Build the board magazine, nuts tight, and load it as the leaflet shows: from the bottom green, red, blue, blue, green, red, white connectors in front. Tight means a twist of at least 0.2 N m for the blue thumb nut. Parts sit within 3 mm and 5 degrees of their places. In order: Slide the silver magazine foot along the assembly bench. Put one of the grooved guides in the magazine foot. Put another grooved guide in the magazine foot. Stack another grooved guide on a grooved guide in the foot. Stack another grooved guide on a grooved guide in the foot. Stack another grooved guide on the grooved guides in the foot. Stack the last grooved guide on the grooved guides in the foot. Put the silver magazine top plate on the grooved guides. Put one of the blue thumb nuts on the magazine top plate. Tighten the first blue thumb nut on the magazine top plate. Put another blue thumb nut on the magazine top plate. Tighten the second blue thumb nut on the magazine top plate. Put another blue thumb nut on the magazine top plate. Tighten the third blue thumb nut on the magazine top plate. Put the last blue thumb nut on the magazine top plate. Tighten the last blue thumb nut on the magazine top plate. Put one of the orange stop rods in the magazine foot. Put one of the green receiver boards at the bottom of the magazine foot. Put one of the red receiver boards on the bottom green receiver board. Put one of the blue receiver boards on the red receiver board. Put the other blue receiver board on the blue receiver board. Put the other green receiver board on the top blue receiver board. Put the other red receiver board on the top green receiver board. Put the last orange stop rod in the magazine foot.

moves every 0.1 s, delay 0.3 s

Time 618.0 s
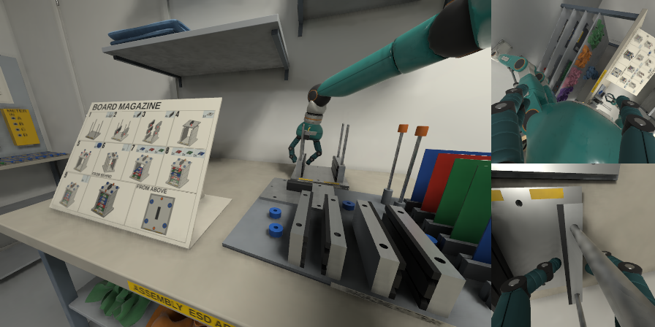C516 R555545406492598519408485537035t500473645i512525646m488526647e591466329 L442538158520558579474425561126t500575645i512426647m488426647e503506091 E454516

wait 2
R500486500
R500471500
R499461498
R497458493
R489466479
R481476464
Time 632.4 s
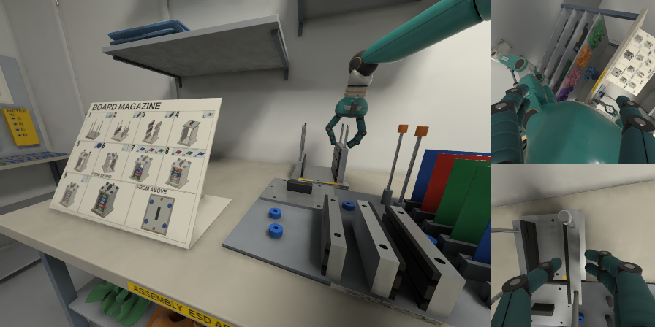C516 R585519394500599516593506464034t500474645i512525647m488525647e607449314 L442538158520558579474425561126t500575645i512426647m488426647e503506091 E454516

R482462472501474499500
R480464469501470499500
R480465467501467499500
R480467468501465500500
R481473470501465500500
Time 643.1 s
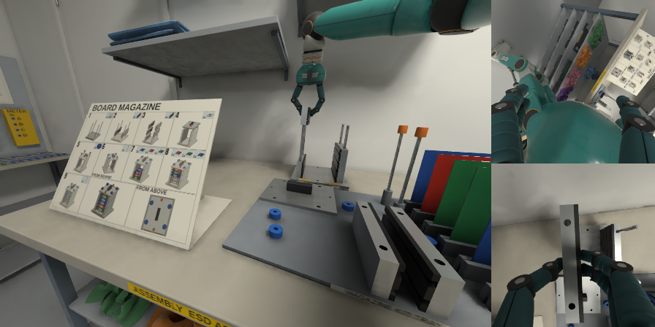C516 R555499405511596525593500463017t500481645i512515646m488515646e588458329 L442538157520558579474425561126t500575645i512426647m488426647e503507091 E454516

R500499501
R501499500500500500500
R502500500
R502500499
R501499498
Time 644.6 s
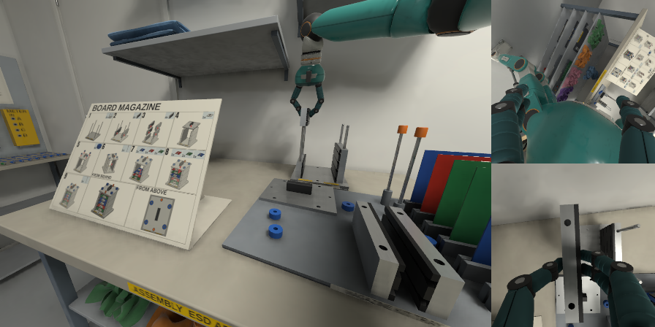C516 R555500405511596525593499463017t500481645i512515646m488515646e588459329 L442538157520558579474425561126t500575645i512426647m488426647e503507091 E454516

hold
R500499500
R500501500
R500502500
R500503500
R500503499
R500503499
R499503499
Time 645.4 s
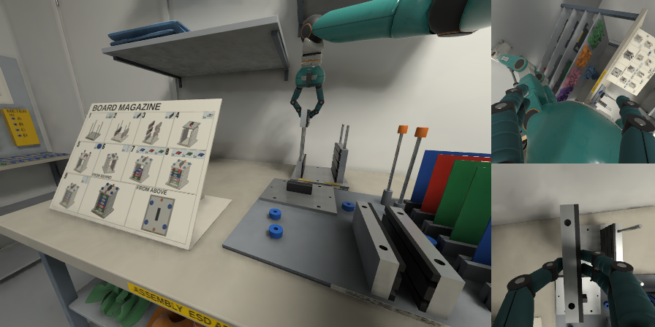C516 R555501405511596525593499463017t500481645i512515646m488515646e588459329 L442538157520558579474425561126t500575645i512426647m488426647e503507091 E454516

R500499500
hold
R500498500
hold
hold
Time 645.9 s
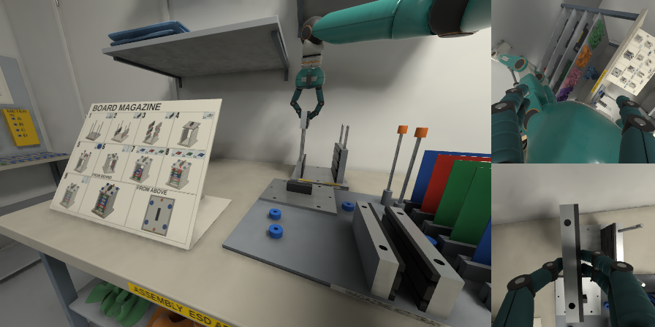C516 R555502405511596525593499463017t500481645i512515646m488516646e589459329 L442538157520558579474425562126t500575645i512426647m488426647e503507091 E454516

Ri500473486
hold
R501499499
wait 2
R498499500
R497500500
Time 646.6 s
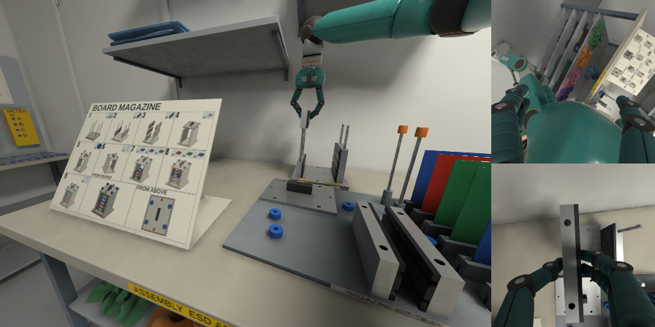C516 R555502405511596525593499463017t500481645i512515646m488515646e589459328 L442538157520558579474425561126t500575645i512426647m488426647e503507091 E454516

R497500501
hold
R498499501
R500499501
R501500500
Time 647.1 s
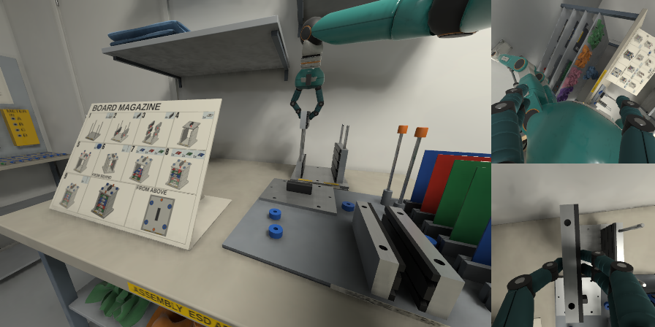C516 R555502405511596525593499463017t500481645i512515646m488516646e588459329 L442538157520558579474425561126t500575645i512426647m488426647e503507091 E454516

R502499499
R502499499
R502499498
R500499498
R498499498
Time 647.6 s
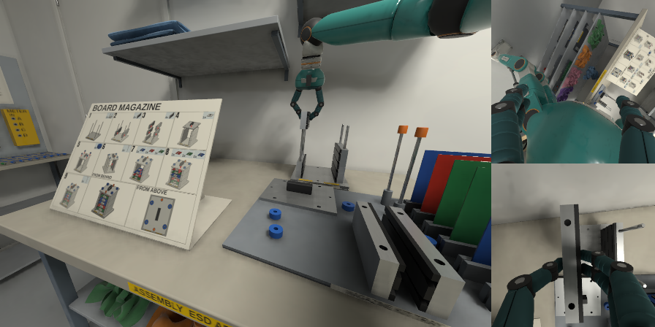C516 R555502405511596525593499463017t500481645i512515646m488515646e589459328 L442538157520558579474425561126t500575645i512426647m488426647e503507091 E454516

R497500499
R497500500
R497499501
R499499501
R500499500
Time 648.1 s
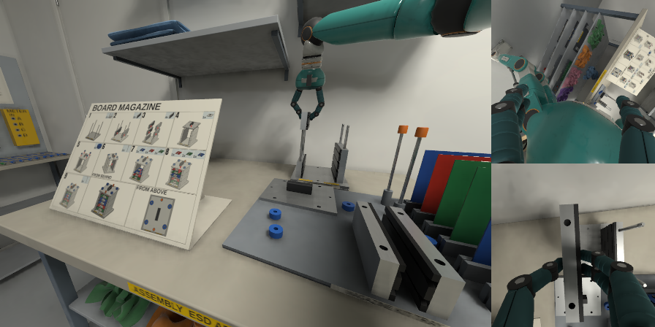C516 R555503405511596525593499463017t500481645i512515646m488515646e589459329 L442538157520558579474425561126t500575645i512426647m488426647e503507091 E454516

R501499500
hold
hold
hold
R499511500
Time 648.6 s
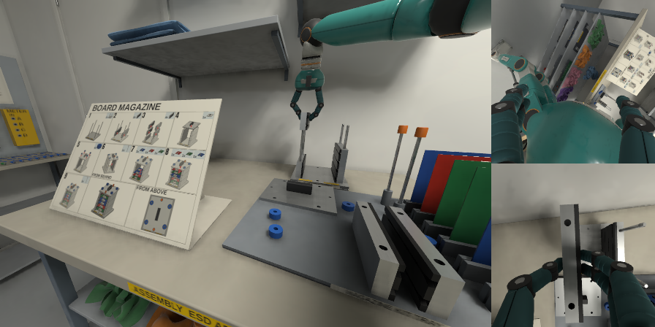C516 R555503405511596525593499463017t500481645i512515646m488515646e589459329 L442538157520558579474425561126t500575645i512426647m488426647e503507091 E454516

R499525500
R499534500
R499535500
R499535500
R499532500
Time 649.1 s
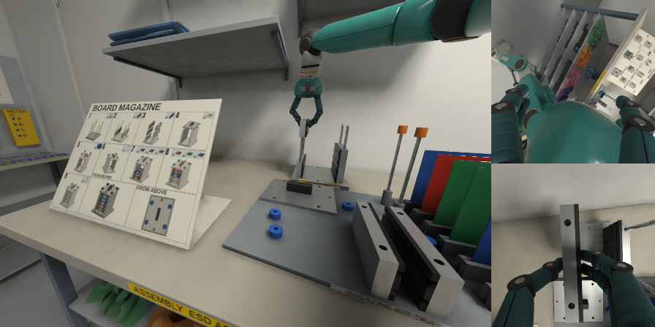C516 R555513405511596525593499463017t500481645i512515646m488515646e590462329 L442538157520558579474425561126t500575645i512426647m488426647e503507091 E454516

R499526500
R499518500
R499512500
R499508500
hold
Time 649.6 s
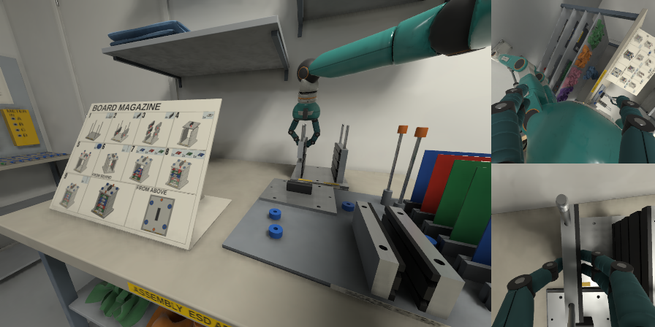C516 R555529405511596525593499463017t500481645i512515646m488515646e591466329 L442538157520558579474425561126t500575645i512426647m488426647e503507091 E454516

R499500500
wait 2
Rt500517493i500486494m500486495
Rt500501500i500499500m500499500
R499498501t500498500i500501500m500501500
Rt500497500i500502500m500502500
Rt500497499i500503499m500503499
Rt500494500i500507499m500507499
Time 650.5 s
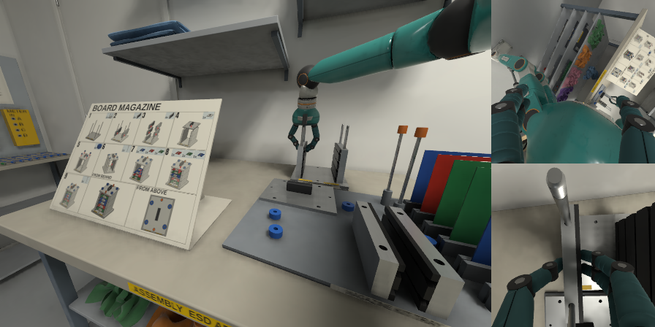C516 R555532405511596525593499463020t500480645i512517647m488517647e591467329 L442538157520558579474425561126t500575645i512426647m488426647e503507091 E454516

R500499500500501500500t500496500i500507499m500507499
Rt500498501i500505500
Rm500502500
Rt500500501
hold
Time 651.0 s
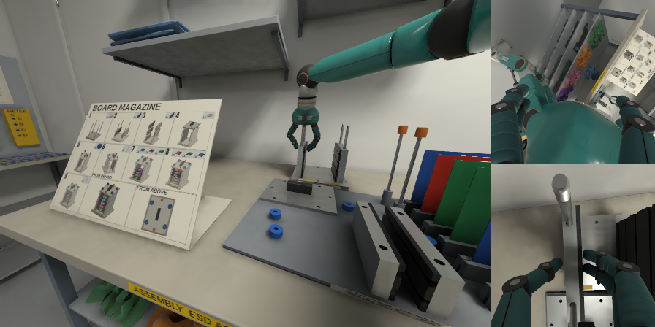C516 R555531405511596525593499462033t500474645i512524646m488524646e591467329 L442538157520558579474425561126t500575645i512426647m488426647e503507091 E454516

R500501500
hold
hold
hold
R501486500
R501472500500499500500
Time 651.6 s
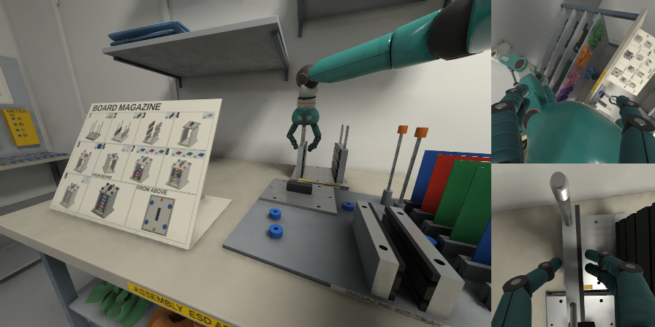C516 R555531405511596525593499462034t500474646i512526646m488525646e591467329 L442538157520558579474425561126t500575645i512426647m488426647e503507091 E454516

R501462500500496500500
R505461499500492501500
R517474498501481502500
R528490496501469502500
R531499494500464503500
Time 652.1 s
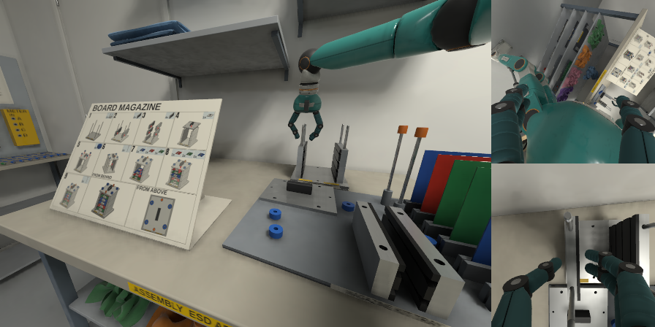C516 R557515405507596526596501472034t500474646i512526646m488525646e592463328 L442538157520558579474425561126t500575645i512426647m488426647e503507091 E454516

R527501492500464504500
R520502489500464503500
R513503486499464502500i500499500
R506503483498463503500
R501503480498463503500
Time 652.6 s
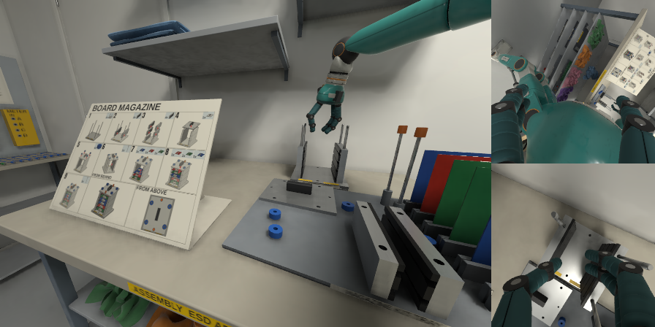C516 R569515402487596524595505531034t500474646i512526646m488525646e604453317 L442538157520558579474425561126t500575645i512426647m488426647e503507091 E454516

R498504478498464502500
R496504477498464502500
R495504477497463501500
R494503478497463501500
R493503478497463501500
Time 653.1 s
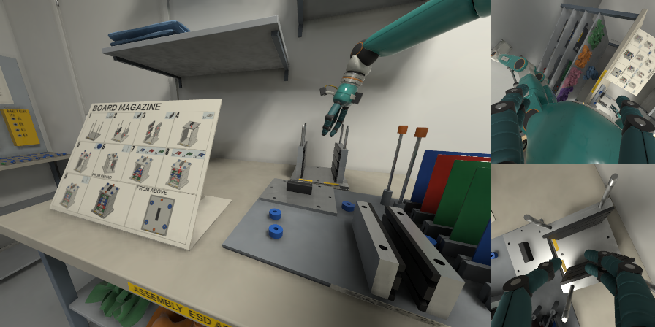C516 R570516390471595505553511584033t500474646i512525646m488525646e606451315 L442538157520558579474425561126t500575645i512426647m488426647e503507091 E454516

R494504477497463500500
R494504477496464499500
R494504476496464499500
R493504475497464499500
R492504474497464498500
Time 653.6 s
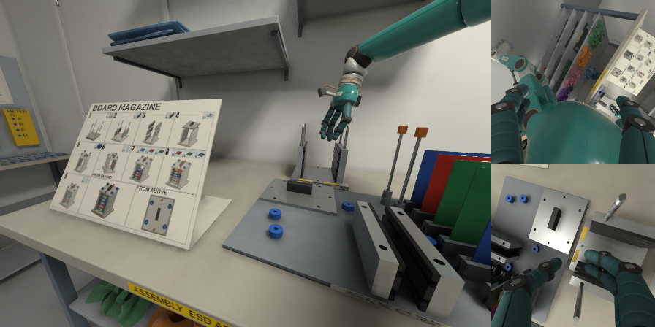C516 R567518377476595479486518597033t500474646i512525646m488525646e604454318 L442538157520558579474425561126t500575645i512426647m488426647e503507091 E454516

R492504472497464498500
R491505470497464498500
R491505465498464497500
R489505460498467497500
R489506454499480498500
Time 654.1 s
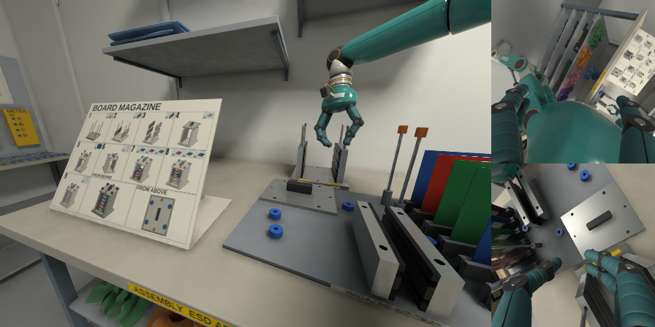C516 R563521359502593464424524560033t500474646i512525646m488525646e604455319 L442538157520558579474425561126t500575645i512426647m488426647e503507091 E454516

R489507450499493500500
R489507448499499500500e511485484
R488508447
R487508448
R488509449
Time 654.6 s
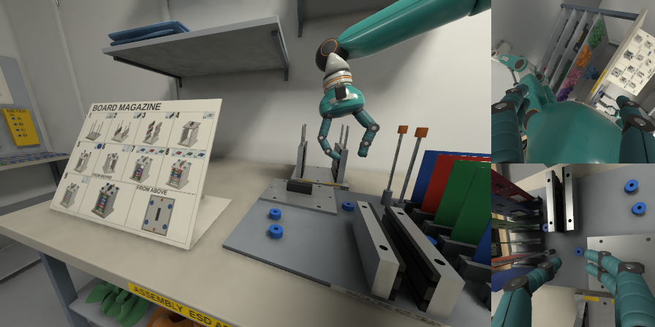C516 R558524335514593465411527537033t500474646i512525646m488525646e608448313 L442538158520558579474425561126t500575645i512426647m488426647e503507091 E454516

R489512453
R491517461
R495522477
R498523492
R499515498
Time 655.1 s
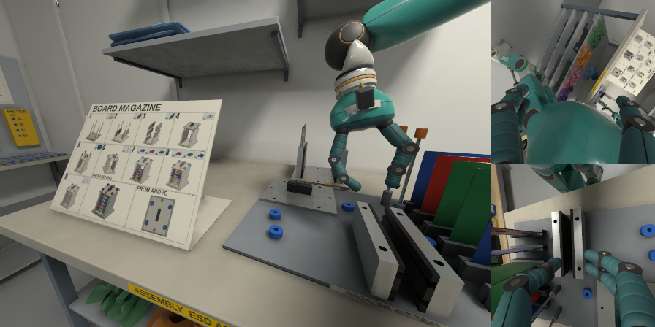C516 R552531309513593465411527538033t500474646i512525646m488525646e610445309 L442539158520558579474425561126t500575645i512426647m488426647e503507091 E454516

hold
hold
hold
hold
hold
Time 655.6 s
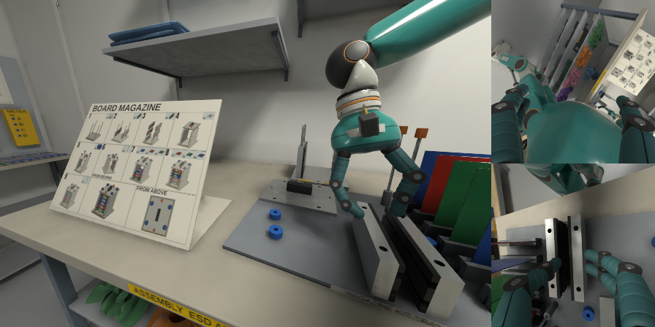C516 R552537306513593464412527538033t500474646i512525646m488525646e608447311 L442539157520558579474425561126t500575645i512426647m488426647e503507091 E454516

R500500501
hold
hold
R499508500
R499515500499500500500
R499516501
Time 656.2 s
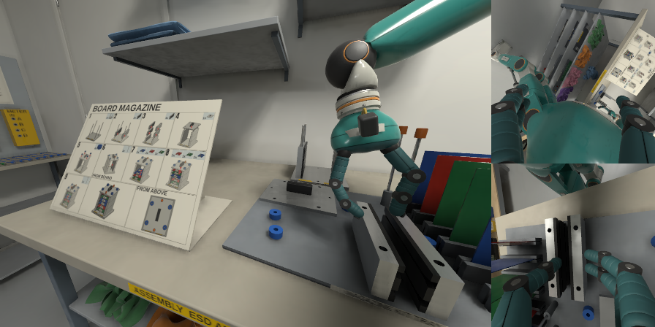C516 R552537307513593464412527538033t500474646i512525646m488525646e608447311 L442539157520558579474425561126t500575645i512426647m488426647e503507091 E454516

R500514501
R500512500
R500511499
R500507500
hold
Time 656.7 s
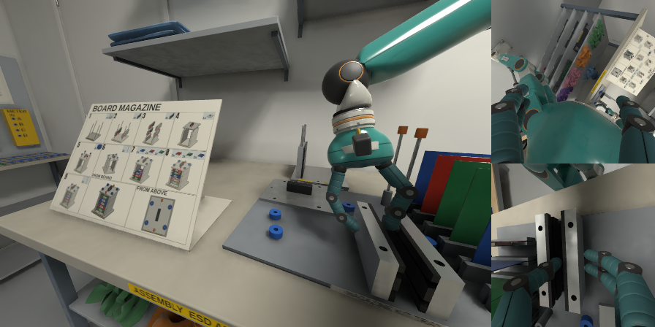C516 R551545307513592463412527538033t500474646i512525646m488525646e607452315 L442539157520558579474425561126t500575645i512426647m488426647e503507091 E454516

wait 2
R500501500t500506499i500496500m500496500
R501502500
Rt500501499i500496500m500496500
R501500500t500499500i500496500m500496500
R501500499i500496500m500496500
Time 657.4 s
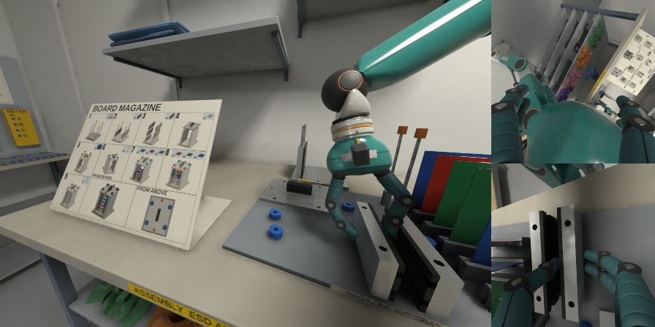C516 R552547306513592464412527538029t500477646i512522646m488523646e606453316 L442539157520558579474425561126t500575645i512426647m488426647e503507091 E454516

Ri500496500m500496500
Ri500496500m500496500
Ri500496500m500501500
Rt500501500i500499500m500499500
Rt500511497i500493498m500493498
Rt500524490i500484493m500482493
